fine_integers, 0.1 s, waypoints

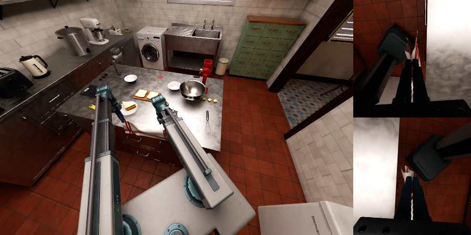R 424 -201 161, -30 -7 -95, -69 70 17, 3. L 670 43 161, -31 -7 -95, 69 -70 -17, 3. Camera 28 -38 843, 54 -31 -78, -49 -87 0
42418,-20090,16102,11016,-26070,-818,270,67000,4308,16137,-28065,-11884,4907,260

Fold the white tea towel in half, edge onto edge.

42433,-20072,16130,11019,-26066,-825,0,66999,4308,16160,-28068,-11887,4898,0
